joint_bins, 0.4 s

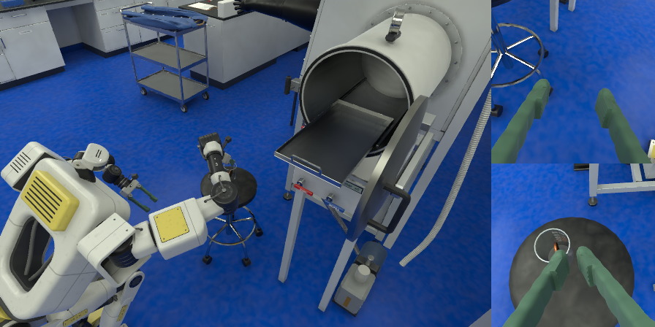R joints 145 27 -82 88 -75 -27 -43, 872 -165 756, 67 9 -73, 14 -99 0, 11. L joints 75 48 -42 138 -57 -24 -108, 507 78 559, 27 -74 -62, -94 -34 0, 58. Torso joints 61. Camera -61 -966 1788, 61 46 -65, 62 -78 3

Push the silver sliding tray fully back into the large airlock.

131 130 123 132 131 129 131 23 128 128 128 128 128 128 128 121 128
